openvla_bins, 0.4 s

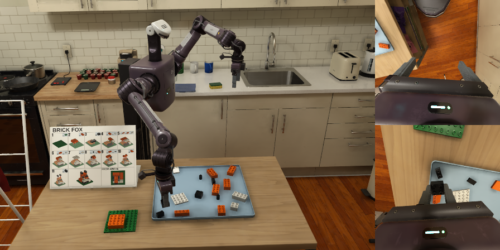R -95 320 1406, 1 90 44, -28 -42 86, 30. L 280 -246 1924, 1 89 45, 31 -43 85, 110. Base. Camera 993, -2 -90 -44

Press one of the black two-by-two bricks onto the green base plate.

57 142 105 127 153 141 0 128 128 128 128 128 128 255 128 128 128
